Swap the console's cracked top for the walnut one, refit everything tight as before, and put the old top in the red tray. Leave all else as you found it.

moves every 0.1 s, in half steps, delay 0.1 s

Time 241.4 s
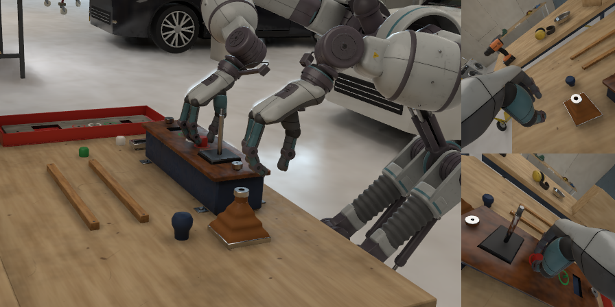C519 R489624647500600500412500453016t521540653i529578654m506576654e489525765 L524606548500600500588500547034t521470654i530415655m506415654e660571566

hold
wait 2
R500498500t502520493i500487496m500493497 L500500500
Rt500499500i500499500m500499500
R500500500i500501500m500501500
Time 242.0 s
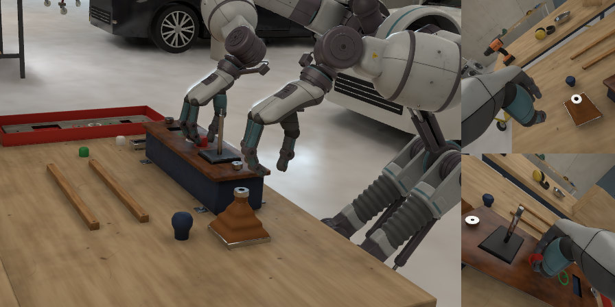C519 R489624647500600500412500453017t521540653i529578654m505576654e489524765 L524606548500600500588500547034t521470654i530415655m506415654e660571566

hold
Rt500501500i500501500m500501500
R500496500t500500499i500501500m500501500
R496474504t500496500i500505500m500505500
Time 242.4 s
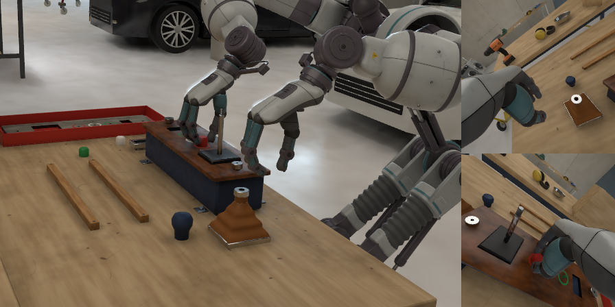C519 R489623647500600500412500453022t521537653i529580655m505578654e489524765 L524606548500600500588500547034t521470654i530415655m506415654e660571566

R486452515t500491500i500509500m501510500
R462454547t500490500i500510500m501511500
R438472579i500506500m500507500e498486593
R420488595t500497500i500501500m500502500e497498606
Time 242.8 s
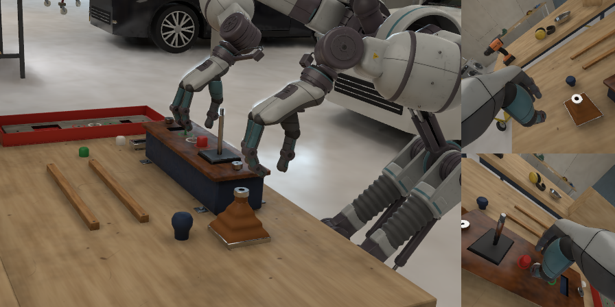C519 R481615657500600500412500453042t521527653i529591654m506589654e489520778 L524606548500600500588500547034t521470654i530415655m506415654e660571566

R418498598e499508608
R418504598e501514608
R419504597e506516603
R420506598e509518596
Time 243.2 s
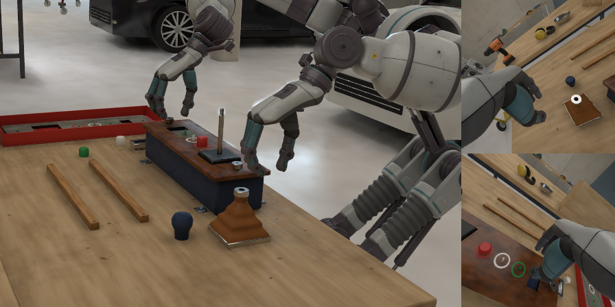C519 R463615678500600500412500453043t521526653i529590654m506589654e489523801 L524606548500600500588500547034t521470654i530415655m506415654e660571566

R420508598e512520593
R419514597e513526589
R420518595e516524580
R420524595e517524573
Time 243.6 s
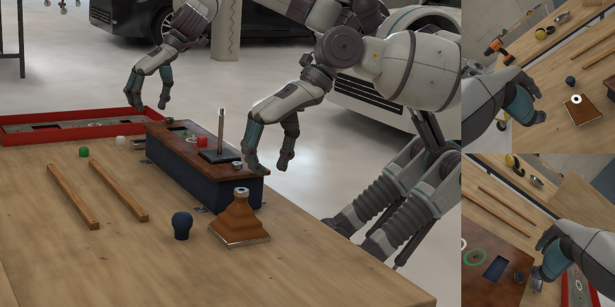C519 R445618699500600500412500453043t521526653i529590654m506589654e492528820 L524606548500600500588500547034t521470654i530415655m506415654e660571566

R423526592e513548574
R429542589e508566568
R434558580e506562552
R453560554e503544530
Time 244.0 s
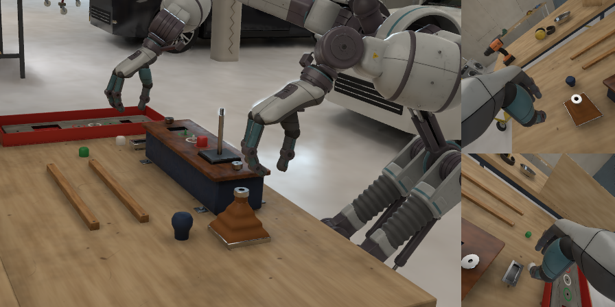C519 R430627719501600500412501453043t521526653i529590654m506589654e494540834 L524606548500600500588500547034t521470654i530415655m506415654e660571566

R476554526e499528513
R493532507
hold
hold
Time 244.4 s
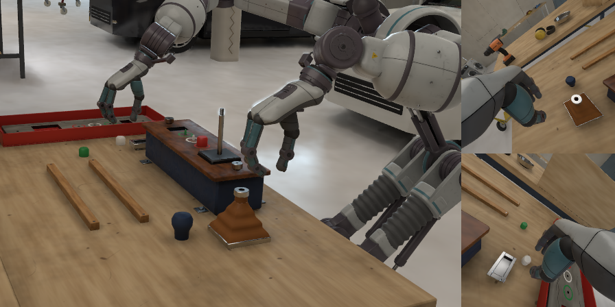C519 R426634722500600500412500453043t521526653i529590654m506589654e494544836 L524606548500600500588500547034t521470654i530415655m506415654e660571566

hold
hold
hold
R500500500
hold
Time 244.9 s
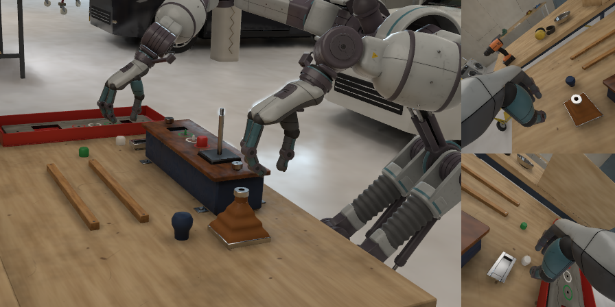C519 R426634722500600500412500453043t521526653i529590654m506589654e494544836 L524606548500600500588500547034t521470654i530415655m506415654e660571566

hold
R498518487
R495536476
R495552479
R495556487
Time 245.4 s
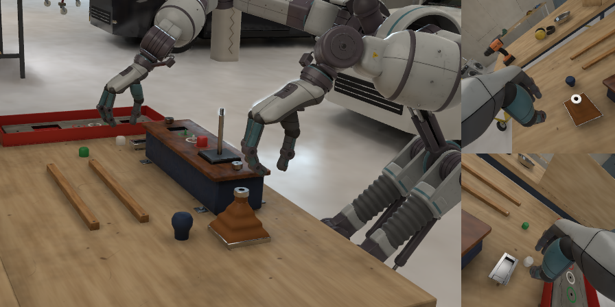C519 R426639719500600500412500453043t521526653i529590654m506589654e492547832 L524606548500600500588500547034t521470654i530415655m506415654e660571566

R498548496e493518490
R500532500
R501516501
hold
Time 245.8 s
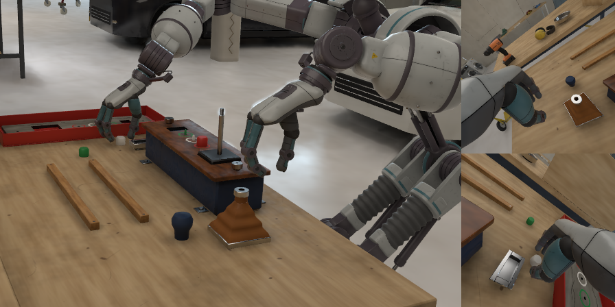C519 R425648718500600500412500453043t521526653i529590654m506589654e490550830 L524606548500600500588500547034t521470654i530415655m506415654e660571566

hold
Rt500502500i501499500m500499500
Rt500505500i501495500m500495500
hold
Rt500504500i500495500m500495500
